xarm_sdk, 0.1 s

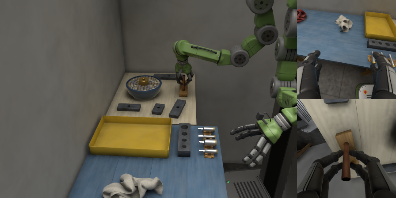R 406 -340 79, -14 -27 -95, 90 -44 0, 13, tips 18 -15 147, 18 14 147, -18 14 147, -18 -14 147. L 330 397 170, 76 -4 -65, -4 -100 1, 126, tips 18 74 147, 18 -74 147, -18 -74 147, -18 74 147. Base. Camera 696 1179 856, -4 -86 -50, -100 7 -4
right.set_servo_cartesian([406.3, -340.4, 79.0, -180.0, 17.7, 63.7])
right.set_gripper_position(87)
right.move_thumb(18.4, -14.6, 146.9)
right.move_index(18.4, 14.4, 147.0)
right.move_middle(-18.4, 13.6, 146.8)
right.move_ring(-18.4, -13.8, 146.6)
left.set_servo_cartesian([330.1, 396.8, 170.2, 179.1, -49.7, -1.5])
left.set_gripper_position(850)
left.move_thumb(18.4, 74.0, 146.6)
left.move_index(18.4, -74.1, 146.5)
left.move_middle(-18.4, -74.1, 146.5)
left.move_ring(-18.4, 74.1, 146.5)
base.move(0.0, 0.0, 0.0)

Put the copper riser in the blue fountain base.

right.set_servo_cartesian([406.3, -340.4, 79.1, -180.0, 17.7, 63.7])
right.set_gripper_position(0)
right.move_thumb(18.4, -11.1, 145.0)
right.move_index(18.4, 9.9, 144.4)
right.move_middle(-18.4, 9.6, 144.7)
right.move_ring(-18.4, -9.8, 144.6)
left.set_servo_cartesian([330.2, 396.7, 170.2, 179.1, -49.8, -1.5])
base.move(0.1, 0.1, 0.0)
